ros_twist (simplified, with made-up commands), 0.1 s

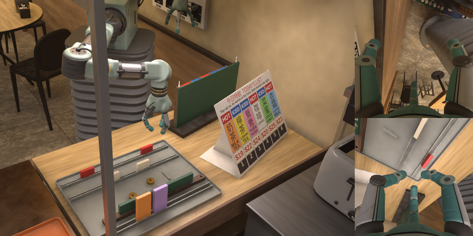R 302 -494 146, 1 0 -100, -69 73 -1, 36, tips 0 -26 146, 22 13 146, -22 13 146. L 298 260 289, 0 0 -100, 0 -100 0, 142, tips 0 82 147, 71 -41 147, -71 -41 147. Base. Camera 457 -1698 974, -6 84 -54, 99 10 5

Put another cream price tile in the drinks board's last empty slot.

right_twist: {linear: {x: -0.089, y: -0.164, z: -0.124}, angular: {x: 0.01, y: 0.02, z: -0.02}}
right_gripper: {position: 0.036}
right_thumb: {thumb_x: 0.000, thumb_y: 0.000, thumb_z: 0.000}
right_index: {index_x: 0.000, index_y: 0.000, index_z: 0.000}
right_middle: {middle_x: 0.000, middle_y: 0.000, middle_z: 0.000}
left_twist: {linear: {x: 0.000, y: 0.000, z: 0.000}, angular: {x: 0.00, y: 0.00, z: 0.00}}
left_gripper: {position: 0.142}
left_thumb: {thumb_x: 0.000, thumb_y: 0.000, thumb_z: 0.000}
left_index: {index_x: 0.000, index_y: 0.000, index_z: 0.000}
left_middle: {middle_x: 0.000, middle_y: 0.000, middle_z: 0.000}
cmd_vel: {linear: {x: 0.000, y: 0.000}, angular: {z: 0.00}}
